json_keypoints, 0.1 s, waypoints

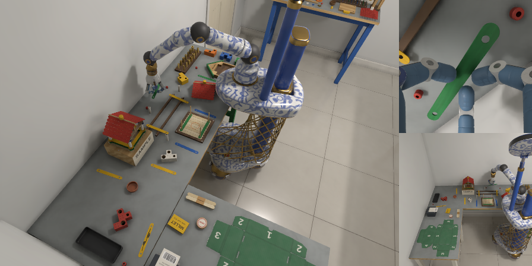R 601 142 75, 0 1 -100, 100 -2 0, 18, tips 0 -20 133, 13 9 132, -13 9 132. Base. Camera 140 1222 1183, 9 -59 -80, -98 -19 3
{"arm": {"points": [600.1, 140.8, 195.2, 581.6, 142.9, 75.2, 619.5, 142.0, 75.3], "thumb": [0.0, -19.8, 133.1], "index": [12.8, 8.7, 131.6], "middle": [-12.8, 8.7, 131.7]}, "base": [0.0, 0.0, 0.000]}

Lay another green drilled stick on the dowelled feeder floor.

{"arm": {"points": [488.3, 174.8, 228.3, 478.0, 171.0, 108.3, 499.0, 181.4, 108.4], "thumb": [0.0, -17.2, 131.4], "index": [11.3, 6.4, 130.3], "middle": [-11.9, 6.1, 130.8]}, "base": [0.1, -0.1, 0.000]}
